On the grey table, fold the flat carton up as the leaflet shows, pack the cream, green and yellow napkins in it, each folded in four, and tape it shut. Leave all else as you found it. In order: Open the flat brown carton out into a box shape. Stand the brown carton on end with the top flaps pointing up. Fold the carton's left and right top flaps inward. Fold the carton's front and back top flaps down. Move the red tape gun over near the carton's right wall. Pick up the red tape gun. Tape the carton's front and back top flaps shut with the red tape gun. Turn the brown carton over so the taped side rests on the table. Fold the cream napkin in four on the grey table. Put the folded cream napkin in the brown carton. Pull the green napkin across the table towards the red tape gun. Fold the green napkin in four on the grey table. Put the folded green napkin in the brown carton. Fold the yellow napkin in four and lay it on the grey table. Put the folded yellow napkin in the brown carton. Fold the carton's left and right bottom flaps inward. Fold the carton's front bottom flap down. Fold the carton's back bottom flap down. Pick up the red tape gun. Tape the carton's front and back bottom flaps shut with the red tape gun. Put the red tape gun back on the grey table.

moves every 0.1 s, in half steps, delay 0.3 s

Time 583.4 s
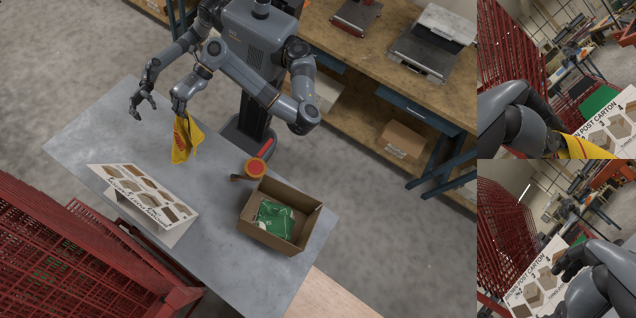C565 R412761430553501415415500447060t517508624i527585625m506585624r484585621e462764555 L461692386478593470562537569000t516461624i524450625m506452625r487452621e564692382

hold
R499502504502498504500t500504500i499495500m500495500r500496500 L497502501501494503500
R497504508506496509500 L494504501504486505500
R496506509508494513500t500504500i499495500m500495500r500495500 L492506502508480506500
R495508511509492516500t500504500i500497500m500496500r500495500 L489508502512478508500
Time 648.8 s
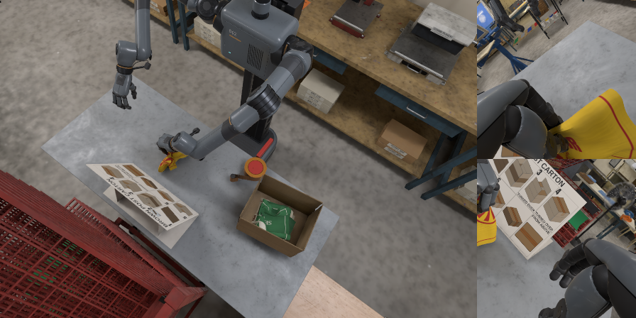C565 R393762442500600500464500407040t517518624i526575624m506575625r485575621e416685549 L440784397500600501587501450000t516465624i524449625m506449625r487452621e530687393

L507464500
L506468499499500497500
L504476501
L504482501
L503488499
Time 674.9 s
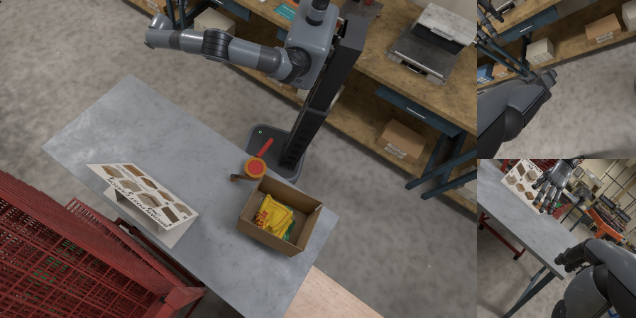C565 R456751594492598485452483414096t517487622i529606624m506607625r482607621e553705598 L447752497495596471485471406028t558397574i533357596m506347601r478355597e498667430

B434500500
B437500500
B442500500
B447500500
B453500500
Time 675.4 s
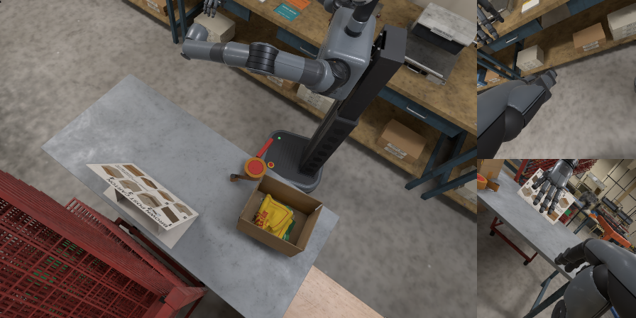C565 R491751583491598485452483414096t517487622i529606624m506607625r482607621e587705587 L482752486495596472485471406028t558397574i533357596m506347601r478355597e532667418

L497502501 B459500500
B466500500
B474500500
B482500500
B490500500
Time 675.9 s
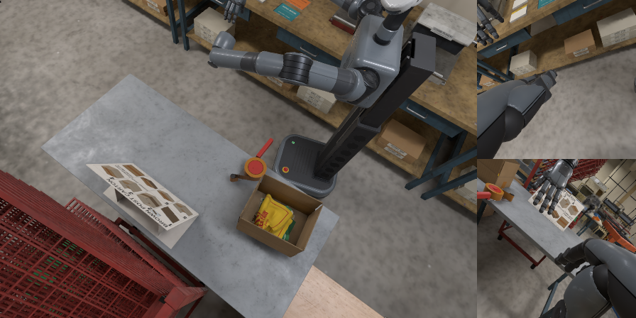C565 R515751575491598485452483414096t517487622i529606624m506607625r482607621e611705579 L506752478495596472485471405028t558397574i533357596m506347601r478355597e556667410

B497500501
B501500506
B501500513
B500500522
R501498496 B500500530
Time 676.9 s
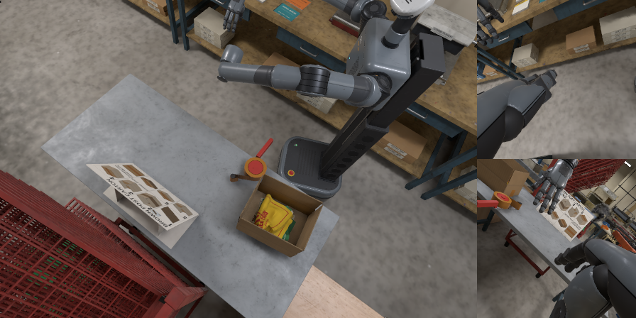C565 R507751555493598484463482409096t517487622i529606624m506607625r482607621e602705571 L509752458499596471496471404028t558397574i533357596m506347601r478355597e568667397

R501498498 B500500565
R501498496 B500500570
R501498496500498500500 L502500497 B500500574
B500500577
R500500500 L501498498 B500500580
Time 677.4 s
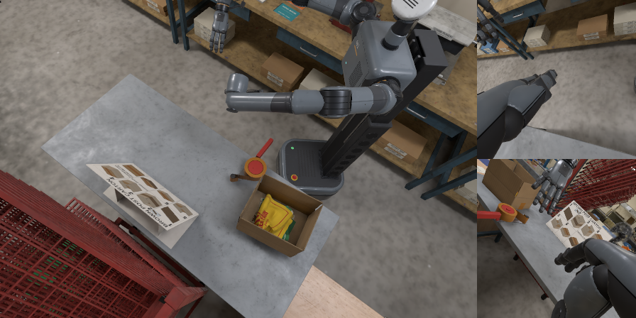C565 R489751517497598483484482403096t517487622i529606624m506607625r482607621e579705554 L514752423505596472518471406028t558397574i533357596m506347601r478355597e585667376

B500500582
B500500584
R501498498 B500500586
B500500586
B500500586
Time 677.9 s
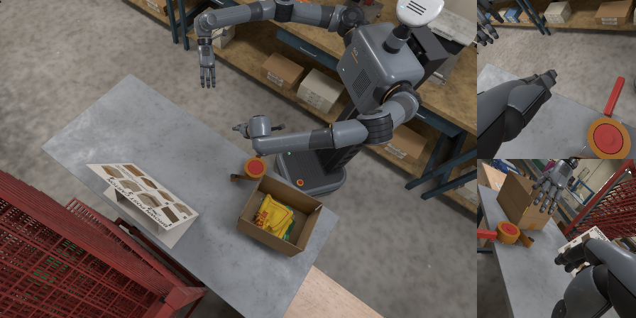C565 R481751463503598483515482403096t517487622i529606624m506607625r482607621e555705523 L533752380514596475545471415028t558397574i533357596m506347601r478355597e614667357

B500500584
B500500582
B500500580
B500500577
B500500574
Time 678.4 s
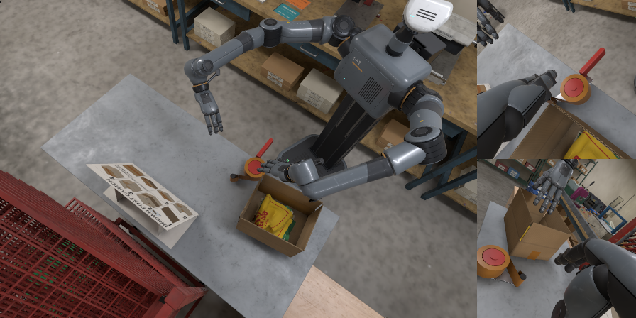C565 R490751405508598485544483412096t517487622i529606624m506607625r482607621e541705486 L565752343521596480569471434028t558397574i533357596m506347601r478355597e649667346

B500500569
R501498503 L499500502 B500500565
B500500559
B500500553
R498500503 B500500548
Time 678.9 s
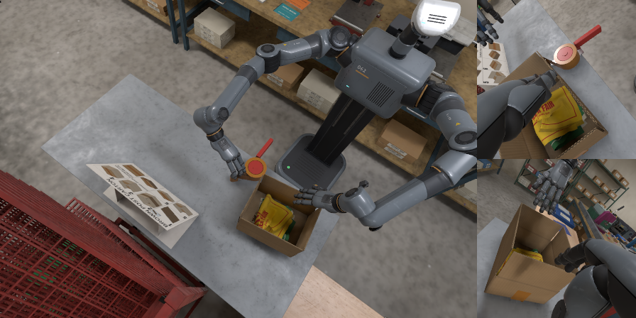C565 R512751360512598487566483427096t517487622i529606624m506607625r482607621e539705452 L601752320525596487584471455028t558397574i533357596m506347601r478355597e681667346

B500500541
B500500535
R499500502 L499498502 B500500527
L496498502 B500500521
R498500503500502500500 B500500513
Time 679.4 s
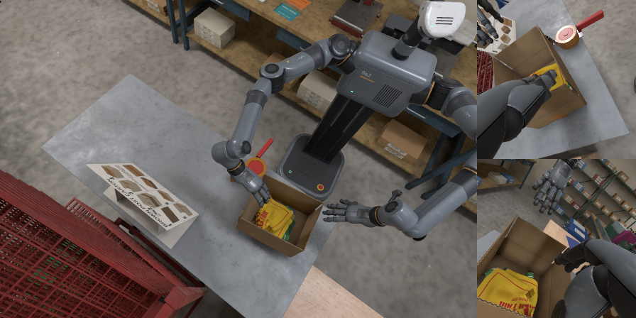C565 R531751336514598490578483440096t517487622i529606624m506607625r482607621e543705431 L626752311527596491591471470028t558397574i533357596m506347601r478355597e701667351

L496500502
R498500503
hold
hold
hold
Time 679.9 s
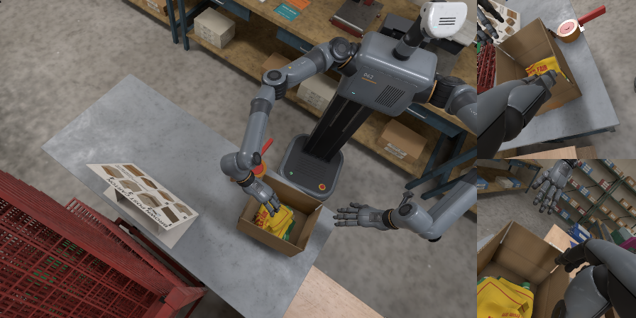C565 R537751330514599490580483442096t517487622i529606624m506607625r482607621e544705426 L632752310528596492592471474028t558397574i533357596m506347601r478355597e705667352

hold
hold
hold
hold
hold
hold
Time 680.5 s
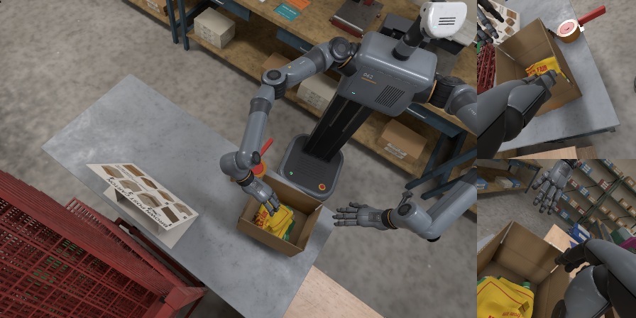C565 R536751331514598490580483442096t517487622i529606624m506607625r482607621e544705427 L632752310528596492592471474028t558397574i533357596m506347601r478355597e705667352

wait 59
R496506499499502502500 L493506495
R488512499496504502500 L485512490500502500500e487522491
R482520498493504503500 L477518484500504500500e480536486
R481524496492504504500 L473524479500506500500e476544486
R482530495491506503500 L472528478e473548486
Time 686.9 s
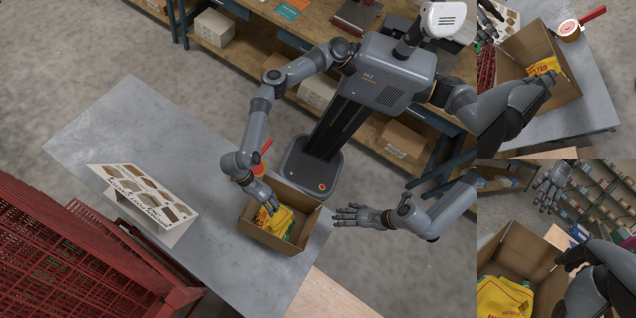C565 R535752330513598489579483441096t517487622i529606624m506607625r482607621e543705427 L630753309528596492592471473028t558397574i533357596m506347601r478355597e703670351

R483532496491508503500 L475530480500504500500
R490536500492508504500 L482534488500506500500
R493540503492506504500 L489540495
R499544502 L494544501497502501500
R501544498 L497542501
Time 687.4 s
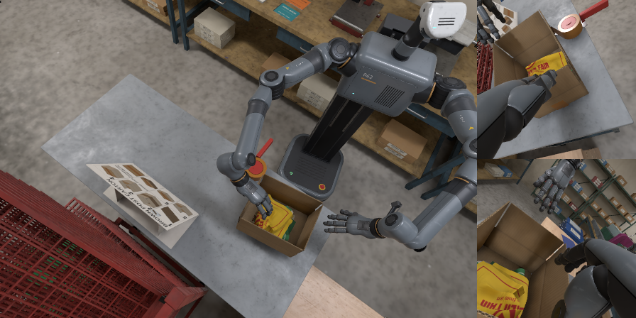C565 R531761329509598480576481438096t517487622i529606624m506607625r482607621e542710430 L624761304528596491590471469028t558397574i533357596m506347601r478355597e696681348

R503538499 L500536500
R503528499 L500530500
R508520496 L495522504
R513514495 L487512508
R520506492 L480506511
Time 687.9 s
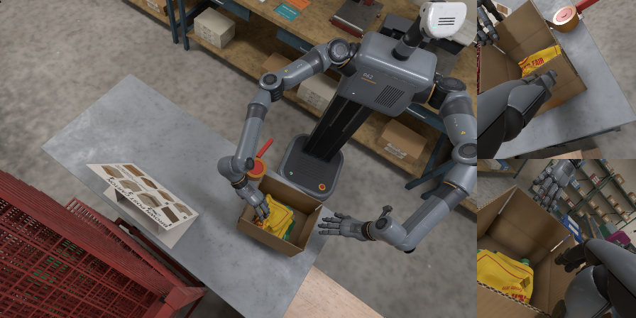C565 R531771329508597478576480438096t517487622i529606624m506607625r482607621e543715430 L623772304527596490590471468028t558397574i533357596m506347601r478355597e694687347

R524502490e500496500 L476502513
R525500488e501496496 L476502513
R525500488e501498498 L474502513
R525502488 L474504513
R524502487 L474506513m500498497
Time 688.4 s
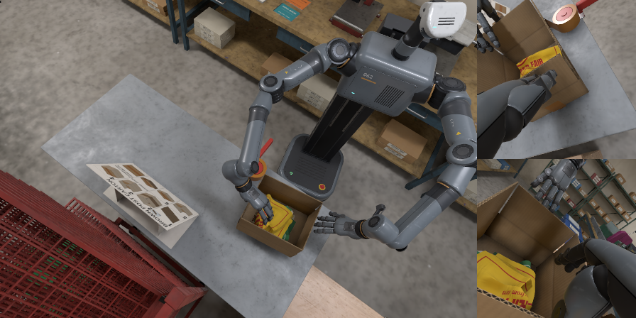C565 R536773326508597478576480438096t517487622i529606624m506607625r482607621e544715430 L618773306527596490590471468028t558397574i533357596m506348603r478355597e690688348

R524502487 L473508515m500498497
R525502488t502504502 L473512515m500496495
R525504488 L476514513m500495494
R522506489t503508503 L478516511m500494494
R522508489t503509504 L478518511m500494494
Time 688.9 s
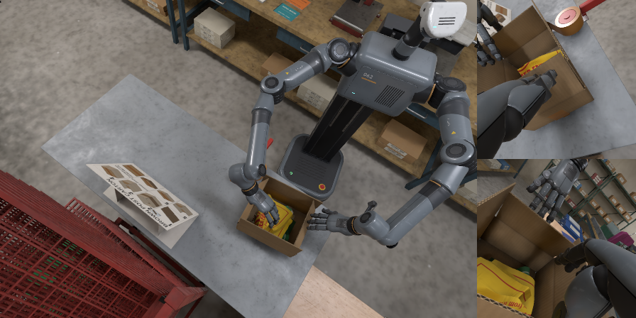C565 R542774324508597478576480438096t515482620i529606624m506607625r482607621e544716429 L611775310527596490590471468026t558397574i533357596m506351605r478355597e686690349

R522510489t503510504 L478518511m500494493
R524514490t504511504 L480520511
R523514491t504512504 L482522512m500496495
R521514490t504512504 L484524509m500496495
R518516491 L487526508
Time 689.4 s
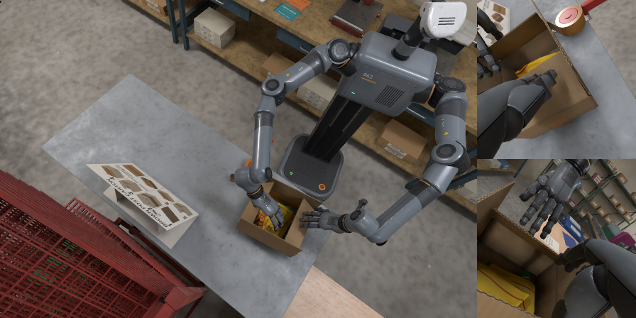C565 R546777321507597478576480438096t516483620i529606624m506607625r482607621e546717427 L605780312527596490590471468028t558397574i533357596m506347602r478355597e681694350

R518518491502500501500t503510503 L490528508
R518520491 L491530506m500499498
R517524493502502501500t503509503 L492528504m500500499
R516528491503502502500 L496526502
R516528491504502505500 L499524502m500499499
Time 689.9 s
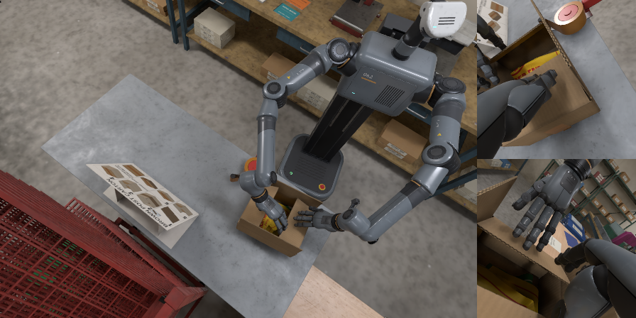C565 R551781319506598479576482438096t517488622i529606624m506607625r482607621e548719425 L602786314527596490591472469029t558397574i533357596m506345598r478355597e678699351

R513528492504502505500t503506502e509500487 L500522500
R512530494504500505500 L502518501
R509530494505500506500t502505501 L502516501m500500501
R508532496505502506500t502504501 L500514500m500501502
R508530496507502505500t501503501 L500512500m500503504
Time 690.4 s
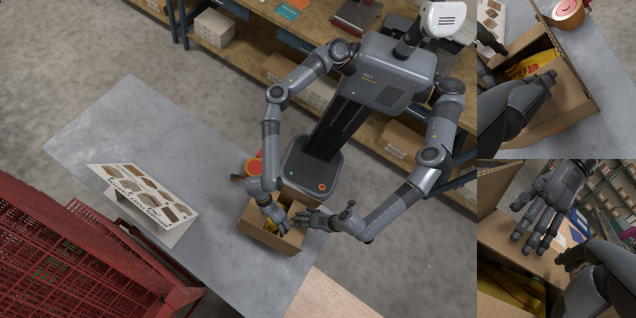C565 R553787317502598482576487437096t518490623i529606624m506607625r482607621e550720423 L601791314526596490591472468030t558397574i533357596m506344597r478355597e676703352

R504528498507502505500 Lm500505505
R501524498504502505500t501502501 L503506499m500505505
R500518500502502504500 L503506499m500505506
R500512500502500501500t501501500 Lm500503504
R500510500 Lm500503505
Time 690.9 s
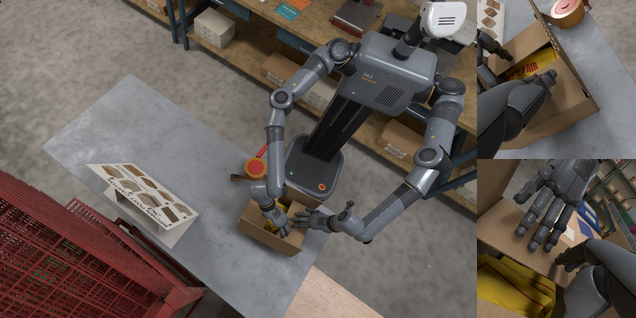C565 R555794317495599488576496435096t517490623i529606624m506607625r482607621e554721418 L601793314526596490591472468029t558397574i533357596m506345598r478355597e676705352

Rt501500500 Lm500504505
Rt501500500
Rt501499500 Lm500505505
L503500499
R499504502503500499500 L508494496500500500500
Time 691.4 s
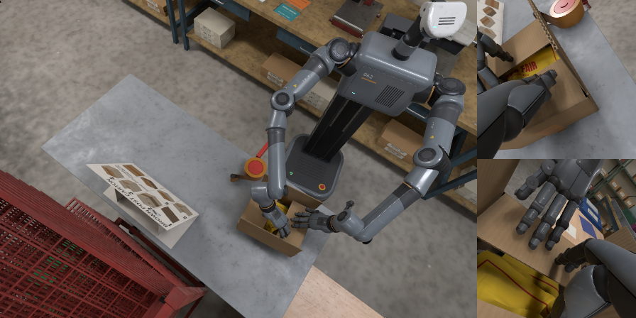C565 R555795316495599489576497435096t517489622i529606624m506607625r482607621e555722417 L601793314527596490591472468029t558397574i533357596m506346601r478355597e676705352

R499504502504500501500t500499500 L514484490502498501500
R499506502506502502500t500498499 L518472488504498505500
R499506502507502500500 L520462492504498508500m500499499
R499506502507500500500t501498499 L519456496503496509500m500497497
R499506502507500500500 L514456500503494509500
R499506502507500500500 L513456506502488511500
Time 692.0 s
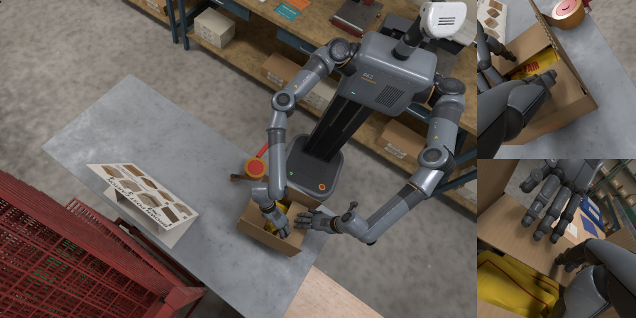C565 R555795316494599492576499435096t517488622i529606624m506607624r482607621e556721415 L604789313524597492592475469027t558397574i533357596m506350605r478355597e682701349

Rt502499500 L513458514503484514500
R499506504 L512460518503484514500
L513464524504484512500
L515464527504484512500
L516470530504484512500
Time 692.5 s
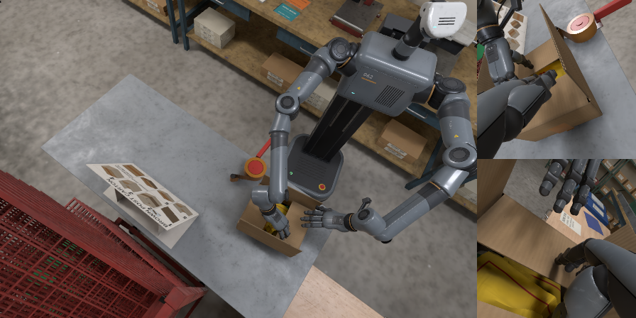C565 R555795316495600496576501435096t517487621i529606624m506607624r482607621e559721413 L608777315513599496596486478028t558397574i533357596m506347602r478355597e695690347

Rm500499501 L518478534503482514500
Rt502500500 L518488537504480512500
L516494540502480508500
Rt502501500 L513498545500478507500
L509500547499480504500
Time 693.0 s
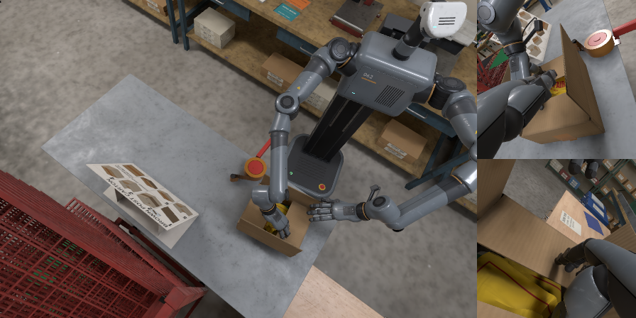C565 R555795316494600496576501435096t517487622i529606624m506607625r482607621e559721413 L612770323501600499600499493028t558397574i533357596m506347602r478355597e710682348

Rt502502501 L507500546501482503500
Rt502502501m500499500 L505500545501482503500
Rt502503501 L505502545501484503500
Rt502504501 L504502547501484503500
L503500548499484502500
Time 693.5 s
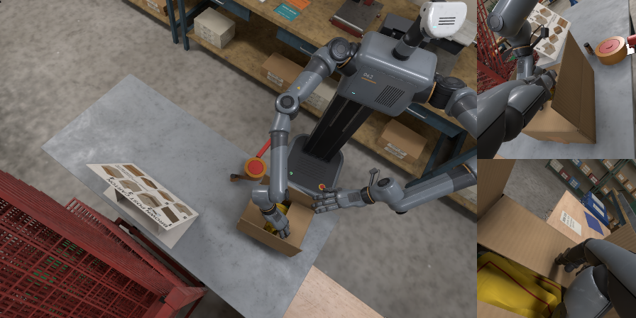C565 R555795316494600496576501435096t517488622i529606624m506608625r482607621e559721413 L615769335496600499599504512028t558397574i533357596m506347602r478355597e712672351

Rt502504501 L501500547498484503500
Rm500498500 L499500548499482504500e465462519
R499506502 L495502545499478504500e463470518
L495502543499476504500e459474518
Rt501502500 L489506541499476502500e453482516
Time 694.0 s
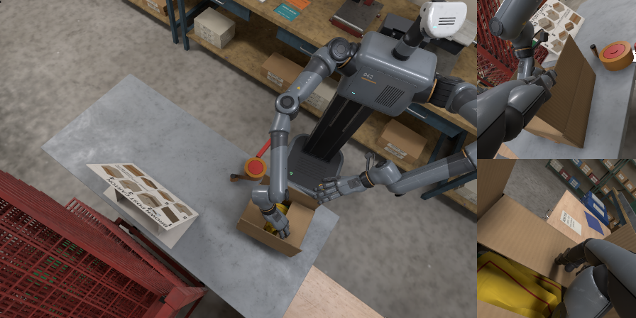C565 R555795316494600496576502435096t517489622i529606624m506608625r482607621e559721413 L615769348492600497596508528028t558397574i533357596m506347602r478355597e703660356

Rt501502500 L481510538501478498500e447490514
L478518536502480497500e445502509
L477524533501480498500e450516502
L482532529499480497500e455528495
L483532525499482497500e460534492
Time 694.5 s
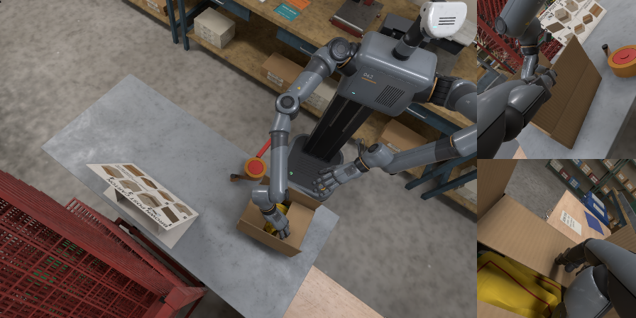C565 R555795316494600496576502435096t518491622i529606624m506607624r482607621e559721413 L612770359491600496587510548028t558397574i533357596m506347602r478355597e690656360

L482528519501486498500e468534490
L484524513500488500500e477530491
Rm500498501 L489518509500492500500e486526493
L494512505500494500500e493520493
Le499512494
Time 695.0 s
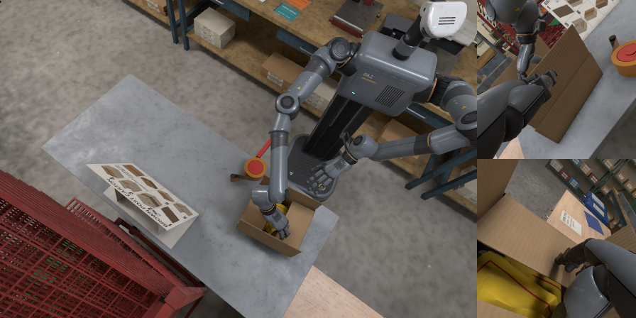C565 R555795316494600496576502435096t518491622i529606624m506607624r482607621e559721413 L607778366494600495578507562028t558397574i533357596m506347602r478355597e681664358

L500502500
Rt500501500m500499501
hold
hold
Rm500499500 L496500495
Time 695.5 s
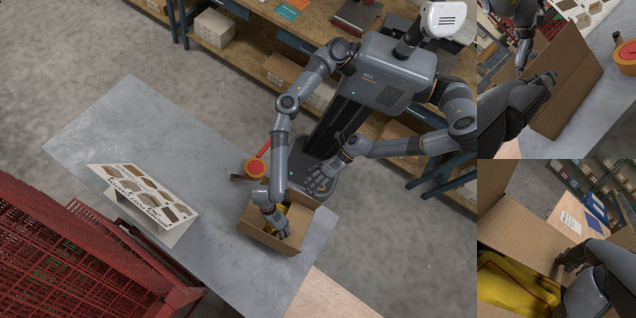C565 R555795316494600496576502435096t518490622i529606624m506607625r482607621e559721413 L606781367494600495576507565028t558397574i533357596m506347602r478355597e680667357

L494500488e510510492
L491500482e516514487
L489500478e512514489
L485502475e510514490
L485502475e512514489
L487502474499500502500e512516489
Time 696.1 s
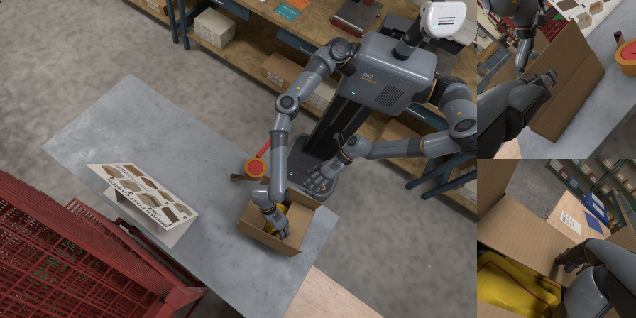C565 R555795316494600496576502434096t517491622i529606624m506607625r482607621e559721413 L604780364494600495576507565028t558397574i533357596m506347602r478355597e682669355

L488504475e510518490
L487506474499500502500
L485506473
Rm500500499 L484508474499500502500
L485510475499500502500m500499499
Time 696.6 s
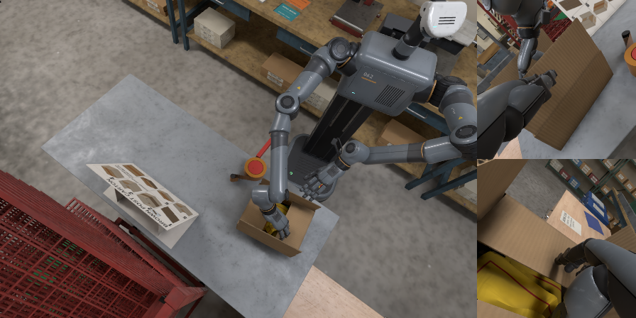C565 R555795316494600496576502435096t517491622i529606624m506606625r482607621e559721413 L601781358494600494576508565028t558397574i533357596m506347602r478356598e684673353

Rt502501501m500501500 L487514476499500502500
L487518476499500502500m500499498
L488520479499500502500m500499498
Rt502501500 L488522479499500502500
L488524479499500502500
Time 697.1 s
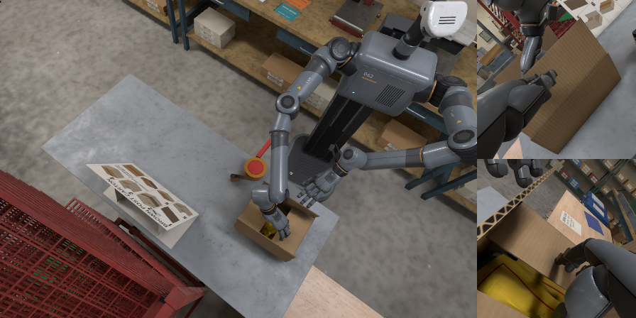C565 R555795316494600496576502435096t517491622i529606624m506607624r482607621e559721413 L598783351491599492575512565028t558397574i533357596m506348602r478356597e684678351

L488526479499500502500
L489526480499500502500m500501501e491522499
L491528482501500503500m500501501e494524498
L491530484501500503500m500501502
L491532484498500503500
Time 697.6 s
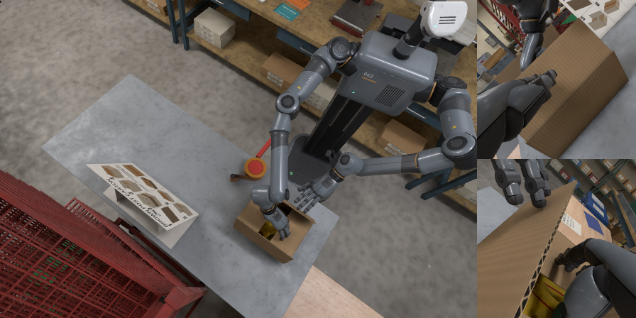C565 R555795316494600496576502435096t517491622i529606624m506608624r482607621e559721413 L595788347488599488575517564029t558397574i533357596m506345598r478356597e684685350

Rm500499501 L493532485498500503500
L493530485499498502500m500505506
L494532488501498503500m500505507
L495536489501500503500m500506508r500501501
Rm500498500 L497538491501500503500m500509511e506542499
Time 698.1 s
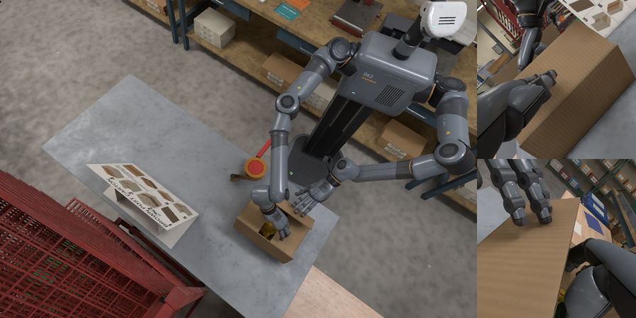C565 R555795316494600496576502435096t518491622i529606624m506608625r482607621e559721413 L593794343482597484574524562031t558397574i533357596m506342594r478355596e684694349

L497536491501498503500m500508511r500502503e510544500
L497534493502498501500m500509511r500503503e507540500
L499530494503500499500m500509511
L501526496503500499500r500501501
Rt500501500 L502524497504498498500m500510511r500503504
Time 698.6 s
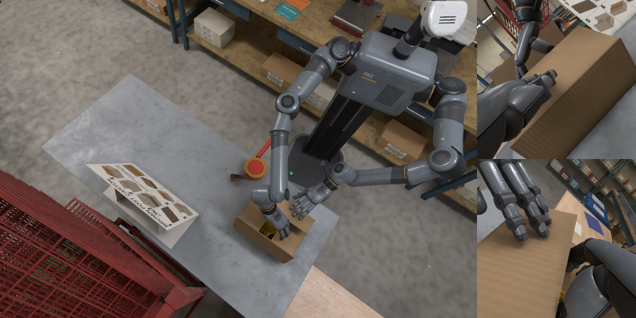C565 R555795317495600496576501435096t519491622i529606624m506607625r482607621e559720413 L591800341477595480573531561030t558397574i533357596m506343597r478354596e685703349

Rt499501500 L501520498m500511512
Lr501505505
Lm500512513r501504504
Lm500514514r501505505
Lm500514514
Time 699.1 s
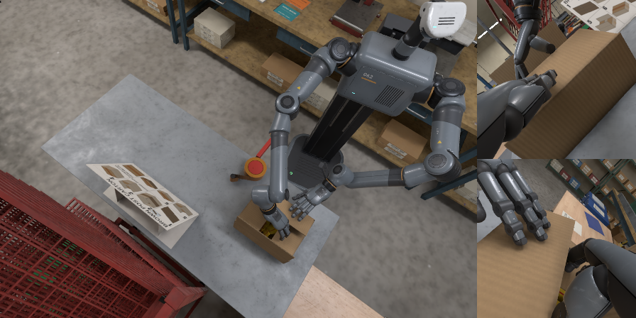C565 R555795317495600496576501435096t518491622i529606624m506607624r482607621e559721413 L590803340474594476572535560030t558397574i533357596m506343597r478354595e686708349

Lm500515515
Lr501505505
Ri500501499 Lr501505506
Lm500515515r501504505
Ri500502499 Lm500516515
Lm500516516
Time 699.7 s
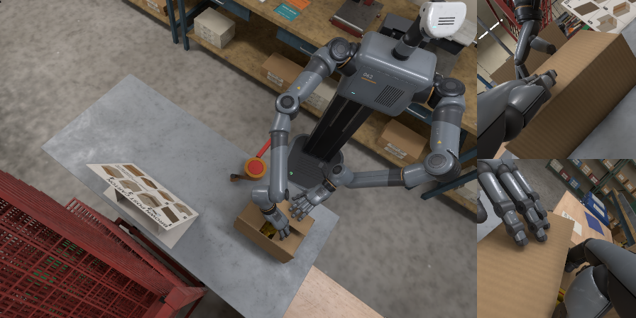C565 R555795317495600496576501435096t517491622i529605624m506607624r482607621e559721413 L590803340474593476572535560029t558397574i533357596m506345599r478356596e686708349

Ri500505498 Lm500516516r501504505
Lm500516516
Lm500517516
Ri501505498
L506520502r500503503
Lm500517516
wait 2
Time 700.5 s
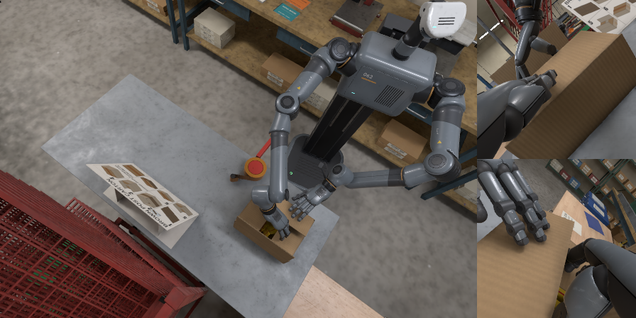C565 R555795317495600496576502435096t517491622i529606623m506607624r482607621e559721413 L590802340474593476572536560029t558397574i533357596m506346600r478356598e686708349

Rm500499501 Lm500518516
hold
Lr500502502
Rt501500500 Lm500518516
Rm500499500
hold
Ri500502499
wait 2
Lm500519516r500501501
hold
Lm500519517
hold
Rt501500500 Lm500519517
hold
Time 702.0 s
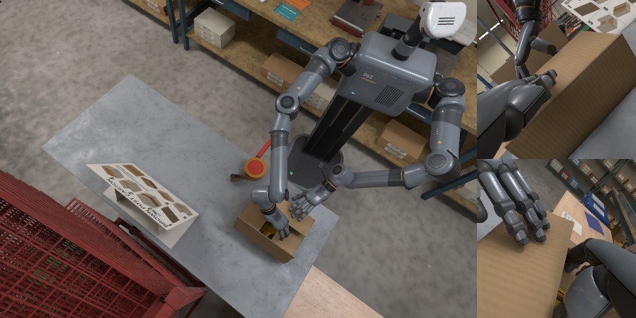C565 R555795317495600496576502435096t517491622i529605624m506607625r482607621e559721413 L590802340473593476572536560028t558397574i533357596m506347601r478356597e686708349

Ri500504498 Lr500501501
hold
hold
Rm500500499
Ri501505498
Ri501505497 Lm500520518r500500501
Rt502501500i501505497m500500501
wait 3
Ri501505497 Lr500500499
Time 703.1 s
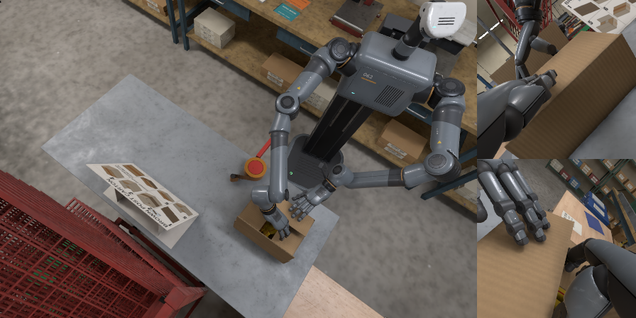C565 R555795317495600496576502435096t517491622i529607623m506607624r482607621e559721413 L590802340473593476572536560028t558397574i533357596m506347601r478356597e686708349

Lr500501500
Lr500500499
hold
Ri501505497
Rm500499501
Lr500499497
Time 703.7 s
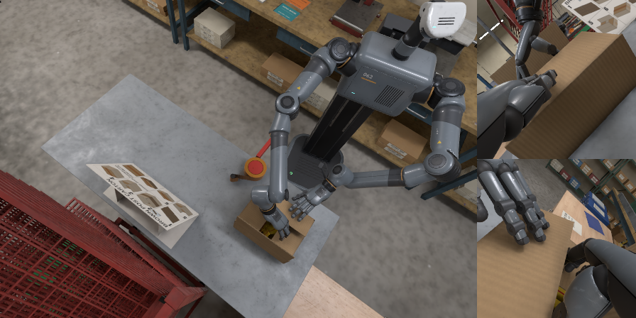C565 R555795317495600496576502435096t518492622i529608623m506607625r482607621e559721413 L590802340473593476572536560028t558397574i533357596m506347602r478357599e686708349

Lr500499497
Rm500499500 Lr500499496
hold
Lr500498495
Lr500499499
Lr500502503
Lr500502504
Lm500520517r500501502
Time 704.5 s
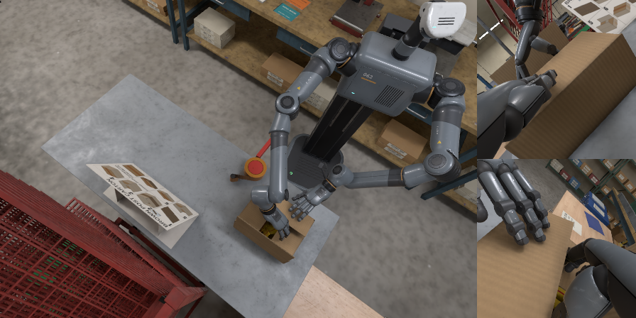C565 R555795317495600496576502435096t518492622i529608623m506607625r482607621e559721413 L590803340473593476572536560028t558397574i533357596m506347602r478355594e686708349

Lr500499500
Ri500504498
Rt501500501
hold
Lm500519516
Rm500499500
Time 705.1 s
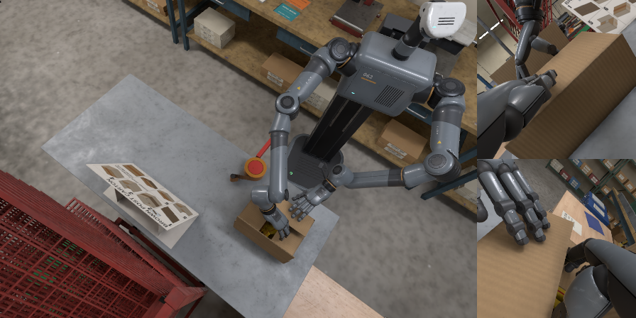C565 R555795317495600496576502435096t518492622i529608623m506607625r482607621e559721413 L590802340473593476572536560028t558397574i533357596m506347602r478356597e686708349

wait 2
Lm500517515
R497500498t499512502i499495501m500494500r500495500
R495490494t499516502i499488502m500488500r501489500 Lm500516514
R491478492t499516501i499487501m500487500r501488500
R490466493i499489500m500487501r501489500
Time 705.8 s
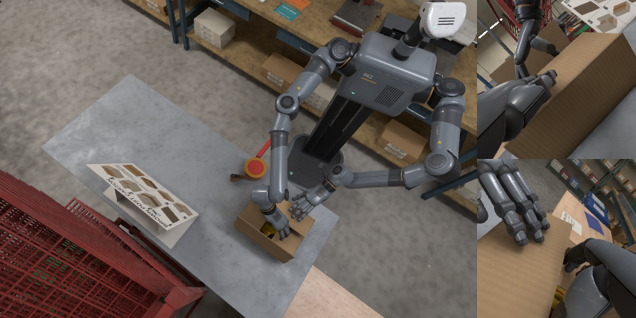C565 R555795316495600496576502435096t517493623i529606623m506606624r482605621e559721413 L590803340474594477572535560027t558397574i533357596m506349603r478356597e686708349

R492458494500504500500t500502499i499490499m500488500r501488500e485476507
R495452497499510494500t500501500i500495500m500495500r500495500e477476516 L502512504
R498452499500512493500i500495500m500495500r500495500e476478517 Lm500510509
R498454499500512493500t500508500m500499500e478480519 L502514504m500509508
R498452499500512493500t501519498i499491500m500495499e478476519 L502516504
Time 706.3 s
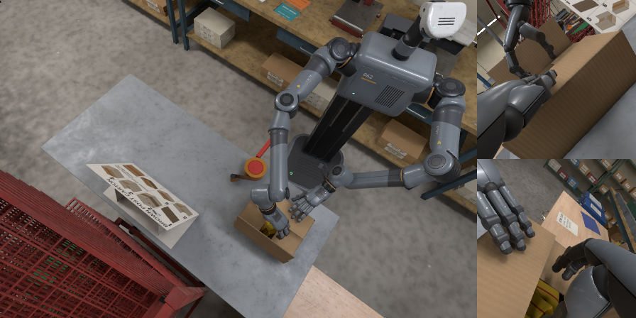C565 R553785315496600496573500432064t517508623i527588625m506587624r484587621e556716414 L590804339475594478572533561025t558397574i533357596m506353607r478356597e686708349

R497452498500510493500t500502500i500498500m500498500 L502516504m500509508
R497456498499512494500t500493500i500501500m500500501 L502516504m500508507
R498460499497516493500m500502501 L501516503m500507507
R492462497495522494500m500501500 L501516503m500507506
R485466494493526495500 L500516500m500507506
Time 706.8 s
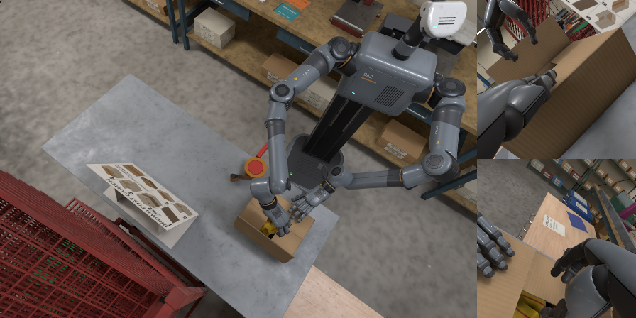C565 R553772315501600496565496424053t517515624i527583625m506584625r484585621e550710418 L590805339475594478572533561026t558397574i533357596m506351606r478356597e685710349

R478470492492528494500 L500516500
R474472492492530494500 L500518500m500505505
R471474490491530496500 L500518500
R467474487491530496500 L497516501
R466480486491530496500 L498516499i500499499m500507507
